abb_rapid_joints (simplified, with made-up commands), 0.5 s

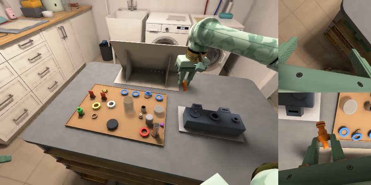R joints 94 73 -79 106 128 -113 -92, 462 -393 177, 4 5 -100, 31 95 5, 24. L joints 28 67 -26 122 80 -92 68, 476 363 80, 42 0 -91, 0 -100 0, 110. Torso joints 285. Base. Head -25 44. Camera 162 -35 524, 65 -30 -70, -42 -91 0
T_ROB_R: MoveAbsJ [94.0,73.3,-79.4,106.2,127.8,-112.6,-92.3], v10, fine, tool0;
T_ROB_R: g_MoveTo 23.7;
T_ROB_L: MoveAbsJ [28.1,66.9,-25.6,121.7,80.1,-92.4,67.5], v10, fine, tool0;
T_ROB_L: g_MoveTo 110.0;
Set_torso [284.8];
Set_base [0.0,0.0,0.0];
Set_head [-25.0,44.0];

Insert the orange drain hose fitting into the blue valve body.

T_ROB_R: MoveAbsJ [91.1,72.4,-87.4,76.9,139.6,-130.2,-94.9], v300, fine, tool0;
T_ROB_R: g_MoveTo 15.8;
T_ROB_L: MoveAbsJ [28.2,66.9,-25.6,121.7,80.1,-92.5,67.6], v10, fine, tool0;
